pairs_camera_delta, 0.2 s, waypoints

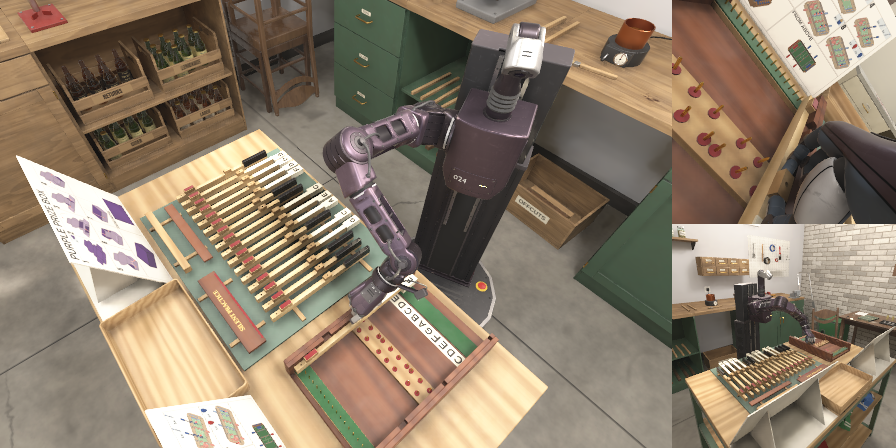R 63 220 988, -13 51 85, -76 50 -41, 12, tips 14 21 91, 15 53 92, 5 38 54, -8 35 48, -18 35 44. Base. Camera 967, 0 -62 -78

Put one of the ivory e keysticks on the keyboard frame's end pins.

position x=+0 y=+5 z=+7 rotation rx=-0.8 ry=-0.9 rz=+0.2 grip=-12 thumb thumb_x=-1 thumb_y=+1 thumb_z=-1 index index_x=+1 index_y=-5 index_z=-3 middle middle_x=+0 middle_y=+0 middle_z=+0 ring ring_x=+0 ring_y=+0 ring_z=+0 little little_x=+0 little_y=+0 little_z=+0
